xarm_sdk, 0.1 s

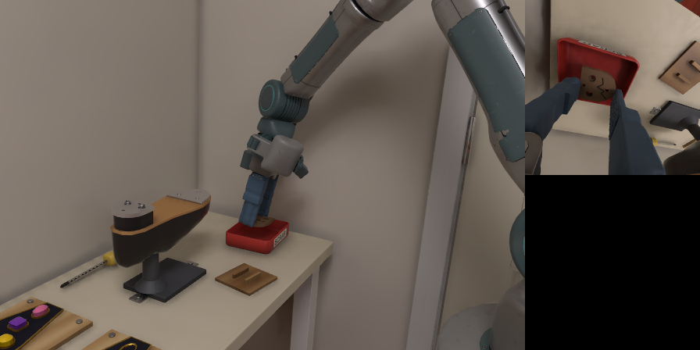R 594 -110 58, 19 14 -97, -18 98 10, 51. Camera 50 686 438, 52 -80 -28, -83 -55 4
arm.set_servo_cartesian([593.6, -109.7, 58.3, 173.9, 12.3, -170.8])
arm.set_gripper_position(481)

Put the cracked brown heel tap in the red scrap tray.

arm.set_servo_cartesian([593.7, -110.8, 40.9, 173.9, 12.3, -170.9])
arm.set_gripper_position(409)
